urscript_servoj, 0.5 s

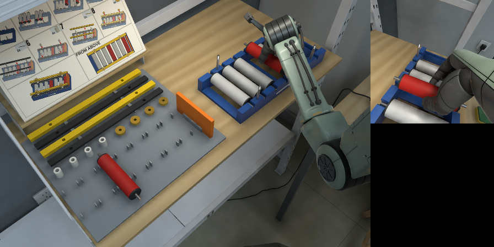R joints -10 3 105 -26 -76 71, 617 21 90, 28 19 -94, 57 -83 0, 18, tips 19 30 149, 20 80 150, 8 54 76, -14 51 67. Torso joints 819. Base. Camera -195 378 855, 60 -7 -80, -12 -99 -1
servoj([-0.1712, 0.0481, 1.8368, -0.4617, -1.3256, 1.2431])
rq_move(215)
set_thumb([0.019, 0.030, 0.149])
set_index([0.020, 0.080, 0.150])
set_middle([0.008, 0.054, 0.076])
set_ring([-0.014, 0.051, 0.067])
set_torso([0.819])
set_base([0.000, 0.000, 0.0000])

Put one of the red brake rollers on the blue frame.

servoj([-0.1781, 0.0324, 1.7573, -0.4848, -1.2365, 1.3166])
rq_move(249)
set_thumb([0.023, 0.050, 0.144])
set_index([0.023, 0.061, 0.145])
set_ring([-0.013, 0.051, 0.068])
set_base([0.000, 0.000, 0.0001])
